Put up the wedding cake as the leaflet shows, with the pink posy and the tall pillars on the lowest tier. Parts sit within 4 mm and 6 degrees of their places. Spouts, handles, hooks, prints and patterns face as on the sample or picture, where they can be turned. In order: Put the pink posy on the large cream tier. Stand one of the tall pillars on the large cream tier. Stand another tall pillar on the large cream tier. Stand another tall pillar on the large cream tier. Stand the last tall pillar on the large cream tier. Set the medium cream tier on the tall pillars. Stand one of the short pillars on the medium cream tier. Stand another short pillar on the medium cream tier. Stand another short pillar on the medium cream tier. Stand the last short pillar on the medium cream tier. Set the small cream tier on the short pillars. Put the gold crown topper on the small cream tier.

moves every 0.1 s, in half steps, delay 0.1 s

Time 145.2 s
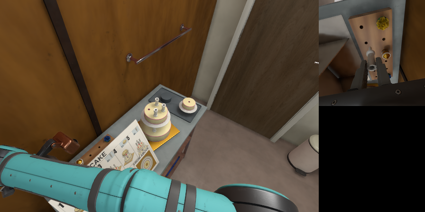C546 R421651317520594527418501557018

R562452622
R570452619
R578454614
R586456608
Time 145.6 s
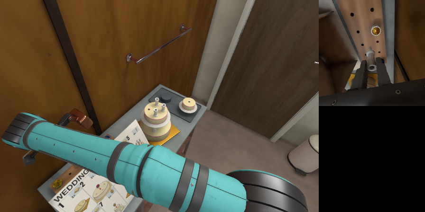C546 R432643339520594527418501557018

R595456603
R603460597
R609462591
R614462585
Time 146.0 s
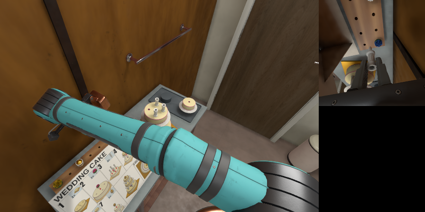C546 R445638353520594527418501557018

R616464581
R617466578
R617466578
R617466578
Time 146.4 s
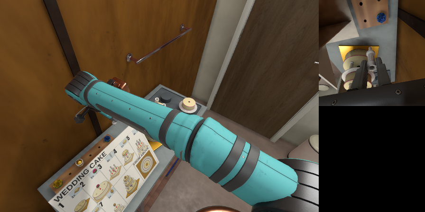C546 R463632366520594527418501557018

R619464577
R617466576
R615468575503502501500
R610474571
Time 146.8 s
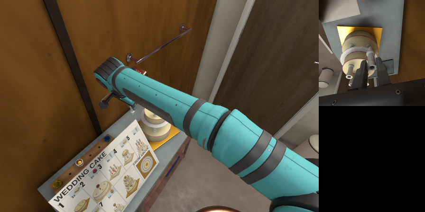C546 R482627379520594527418501557018

R585496556
R559518537
R531524518
hold
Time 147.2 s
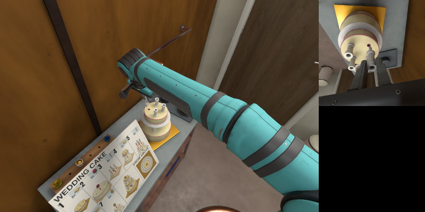C546 R495627388519594528418500557018

R504504499
hold
hold
hold
hold
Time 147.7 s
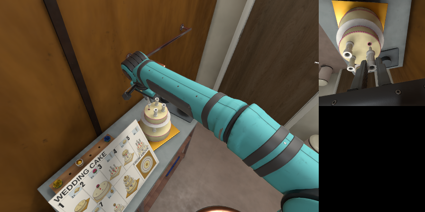C546 R496629388520594528418500557018

R499498496
hold
R499498496
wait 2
R501508497
R501516497
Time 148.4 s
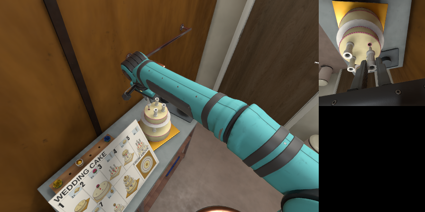C546 R496630388520594528418500557018

R501524497
R501526497
R501532497
R501536497
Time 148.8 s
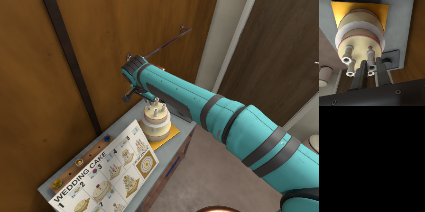C546 R496634388520594528418500557018

R501528497
hold
hold
hold
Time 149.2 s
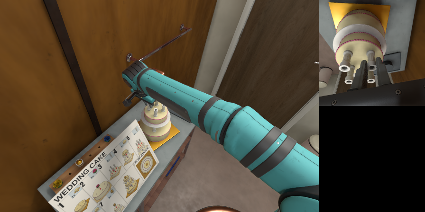C546 R496638388520594528418500557018

R501498497
hold
R501498497501500497521
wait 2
R501498497500500500500
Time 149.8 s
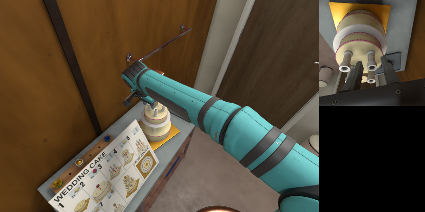C546 R496638388521594528418501557039

R501482497
R502458499
R513436505498500501540
R535430520496500505540
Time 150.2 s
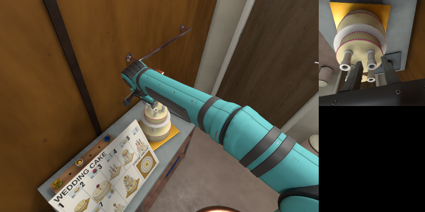C546 R496634388520594528418501557043

R565452538492500506540
R590486555488500511520
R607520565485500510500
R615538570483500511500
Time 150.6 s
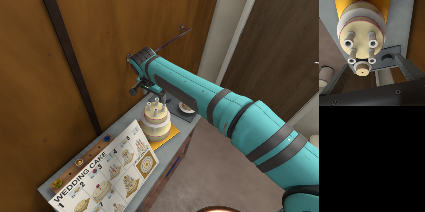C546 R506628394517596524418500557096

R619546572483500511500
R619546572485500510500
R619546571486500512500
R619546571486500512500
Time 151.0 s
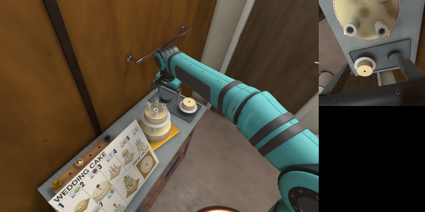C546 R524636406511598514418501557096

R619548571483500511500
R619548571483500511500
R610560565485500510500
R597578557488500508500
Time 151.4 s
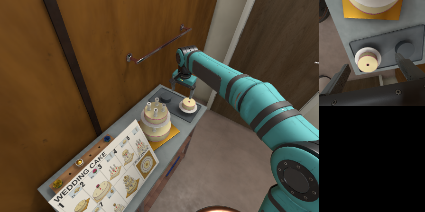C546 R543644418504600505418500557096

R574588544492500506500
R547586526495500503500
R524566513
R509538503
